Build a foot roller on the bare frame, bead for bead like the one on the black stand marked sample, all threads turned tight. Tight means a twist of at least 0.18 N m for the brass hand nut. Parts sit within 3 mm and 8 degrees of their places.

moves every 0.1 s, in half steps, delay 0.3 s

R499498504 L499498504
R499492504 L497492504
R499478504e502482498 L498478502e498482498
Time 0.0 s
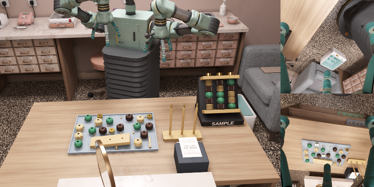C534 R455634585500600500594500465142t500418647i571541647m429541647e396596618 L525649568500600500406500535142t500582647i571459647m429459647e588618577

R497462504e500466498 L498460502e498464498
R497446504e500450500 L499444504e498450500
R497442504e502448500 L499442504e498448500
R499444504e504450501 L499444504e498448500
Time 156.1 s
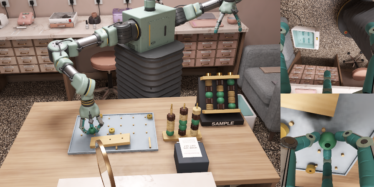C534 R439711491500600500404500529032t500476646i521512646m479512646e400635547 L622634614500600500421500439142t500582647i571459647m429459647e648603673

R501494504t500528484i466480476m534480475
R500488502t500526485i467481477m532481477
R500478502t500526486i468482478m531481478
R502452502500502500500t500525486i469483479m530482479
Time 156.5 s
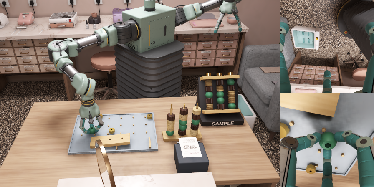C534 R440711491500600500404500529028t500479646i520511646m481511646e400635547 L622634614500600500421500439142t500582647i571459647m429459647e648603673

R508426501m529482479
R533406498500506500500t500524487m529482480
R559404498500508500500i469483480
R585410495500512500500
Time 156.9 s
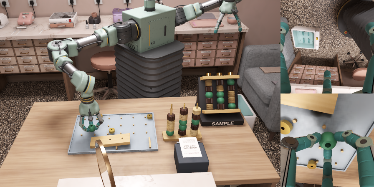C534 R440705491500600500404500529028t500479646i520511646m482512646e400634548 L622634614500600500421500439142t500582647i571459647m429459647e648603673

R598422493500512502500
R606430492500514502500
R610436492500516500500
R612440493500516500500e573472433
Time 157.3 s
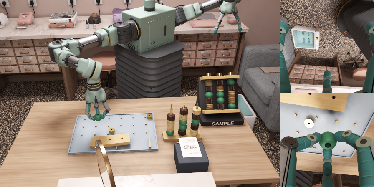C534 R451688490500600500406500535028t500479646i520511646m482512646e403633543 L622634614500600500421500439142t500582647i571459647m429459647e648603673

R612444493500516500500e579466434
R614446493500516500500e585464437
R616450493500518500500
R616452493500516498500
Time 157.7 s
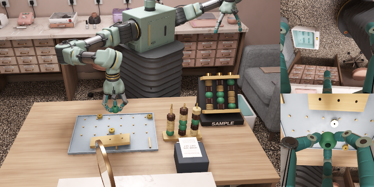C534 R472677488499600500410500544028t500479646i520511646m482512646e414629531 L622634614500600500421500439142t500582647i571459647m429459647e648603673

R616454491500516498500
R616456491500516498500
R618458493500516500500
R618460493500514500500i469484480m528482481
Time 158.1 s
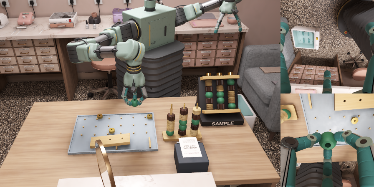C534 R495668486500600500416500554028t500479646i520511646m482512646e431623520 L622634614500600500421500439142t500582647i571459647m429459647e648603673

R618462493498512500500
R606470494498510500500
R588478493498508500500
R553488497
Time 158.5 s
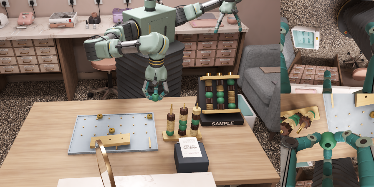C534 R517661484500600501421499562028t500479646i520511646m482512646e451617512 L622634614500600500421500439142t500582647i571459647m429459647e648603673

hold
hold
hold
hold
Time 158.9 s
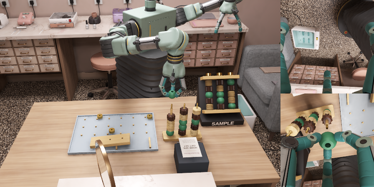C534 R532657483499600500424499565028t500479646i520511646m481512646e468613510 L622634614500600500421500439142t500582647i571459647m429459647e648603673

hold
hold
hold
R498498502
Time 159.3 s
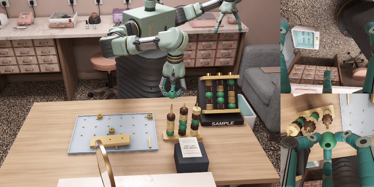C534 R532657483500600500424500565028t500479646i520511646m481512646e469613510 L622634614500600500421500439142t500582647i571459647m429459647e648603673

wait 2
R497522496
R497544492
R497556492
R499550496
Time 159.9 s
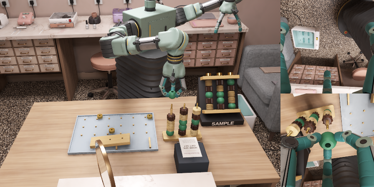C534 R532658483500600500424500565028t500479646i520511646m481512646e468613510 L622634614500600500421500439142t500582647i571459647m429459647e648603673

R498546502500500498500
R497544504
R497548504
R500550502
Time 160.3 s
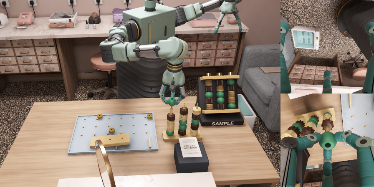C534 R532667481499600500424499565028t500479646i520511646m481512646e468619509 L622634614500600500421500439142t500582647i571459647m429459647e648603673

R500536502
hold
R498500502
hold
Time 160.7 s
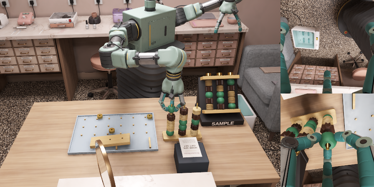C534 R532677482500600500424500565028t500479646i520511646m481512646e467625508 L622634614500600500421500439142t500582647i571459647m429459647e648603673

hold
Rt500512495i483491492m515490492
R500494502t500499500i499500500m501500500
R500492502t500499500i501501500m499501500
R500492502t500498500i502501500m498501500
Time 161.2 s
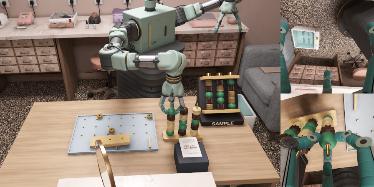C534 R532679482500600500424500565028t500479646i520511646m481512646e466626508 L622634614500600500421500439142t500582647i571459647m429459647e648603673

R498490502t500497500i503502500m497501500
R498482502t500494500i505503500m495503500
R498458502t500494500i504502500m495502500
R496434501m496502500
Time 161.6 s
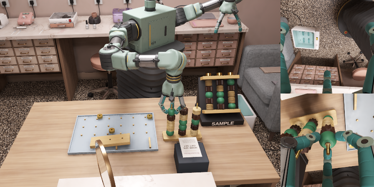C534 R532678482500600500424500565033t500476646i522513646m479513646e467626508 L622634614500600500421500439142t500582647i571459647m429459647e648603673

R488420500t500498500i501501500
R474426501500498500500
R444458497500496500500
R414496493500494500500t500499500
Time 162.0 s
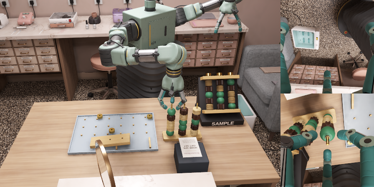C534 R532670481500600500424500565044t500470646i526515646m474515646e467622509 L622634614500600500421500439142t500582647i571459647m429459647e648603673

R397528488500494500500
R393544488500492500500
R395552488502492502500
R396554490500492502500
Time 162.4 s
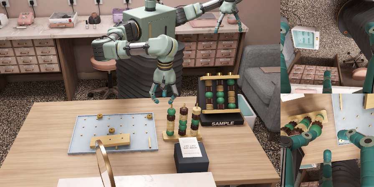C534 R520664480500600500423500563045t500469646i527515646m473516646e459617510 L622634614500600500421500439142t500582647i571459647m429459647e648603673

R398556491500492500500
R396556490500492500500
R396554490500492500500
R396554490500492500500
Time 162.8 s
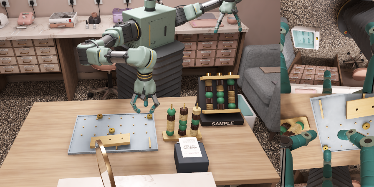C534 R500674478500600500419500559046t500469646i527515646m473516646e443623514 L622634614500600500421500439142t500582647i571459647m429459647e648604673

R396552490500492500500
R398550491500492500500
R404544491
R418538493498496500500
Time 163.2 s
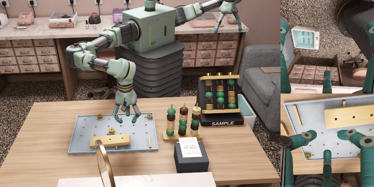C534 R481685475500600501416500555046t500469646i527515646m473516646e429628520 L622634614500600500421500439142t500582647i571459647m429459647e648604673

R448522495
hold
R498496502500500502500
hold
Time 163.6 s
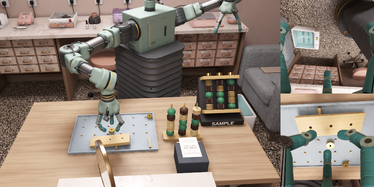C534 R463694473500600500414500552046t500469646i527515646m473516646e419631527 L622634614500600500421500439142t500582647i571459647m429459647e648604673

hold
hold
hold
hold
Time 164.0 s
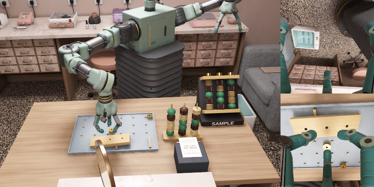C534 R462694473500600500414500551046t500469646i527515646m473516646e418632528 L622634614500600500421500439142t500582647i571459647m429459647e648604673

R502496502
hold
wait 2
R501510494501498496500t500495500i504503500m496502500
R502526486499496492500t500487500i512507500m488506500
